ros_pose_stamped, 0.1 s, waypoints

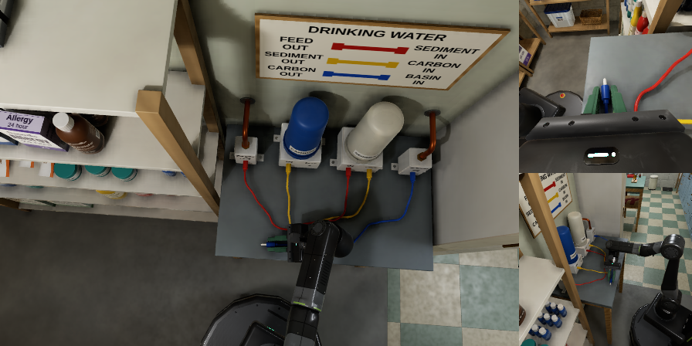R 426 202 17, -37 67 -64, 87 48 0, 19. Base. Camera 339 200 1295, 20 11 -97, 48 -87 0
pose: {position: {x: 0.4262, y: 0.2019, z: 0.0170}, orientation: {x: -0.460, y: -0.779, z: -0.215, w: 0.367}}
gripper: {position: 0.0193}
base: {forward: 0.0000, left: 0.0000, turn_left: 0.000}

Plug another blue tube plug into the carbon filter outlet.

pose: {position: {x: 0.4266, y: 0.2023, z: 0.0174}, orientation: {x: -0.460, y: -0.780, z: -0.216, w: 0.367}}
gripper: {position: 0.0000}
base: {forward: -0.0003, left: -0.0001, turn_left: 0.000}
